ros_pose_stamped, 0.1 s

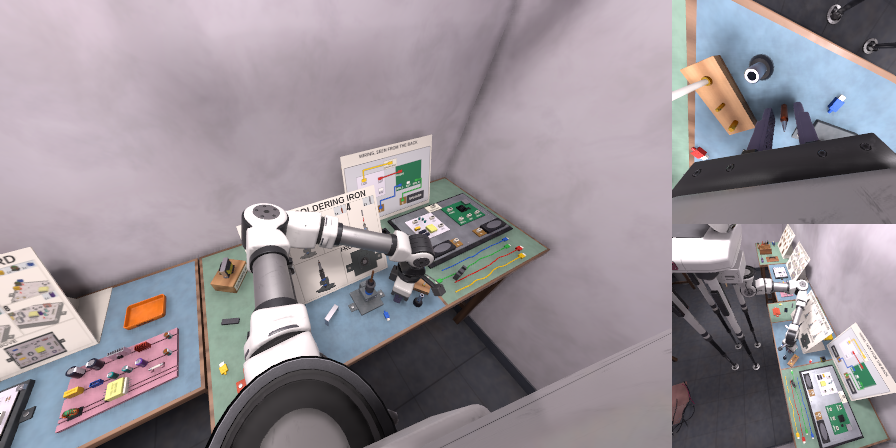R 508 -315 26, 0 1 -100, -69 72 0, 28. Base. Camera 247 -24 683, 67 -21 -71, -30 -95 0
pose: {position: {x: 0.5077, y: -0.3154, z: 0.0259}, orientation: {x: -0.371, y: 0.929, z: 0.002, w: 0.003}}
gripper: {position: 0.0279}
base: {forward: 0.0000, left: 0.0000, turn_left: 0.000}

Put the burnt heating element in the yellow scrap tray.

pose: {position: {x: 0.5077, y: -0.3153, z: 0.0279}, orientation: {x: -0.372, y: 0.928, z: 0.002, w: 0.003}}
base: {forward: -0.0002, left: -0.0001, turn_left: 0.000}
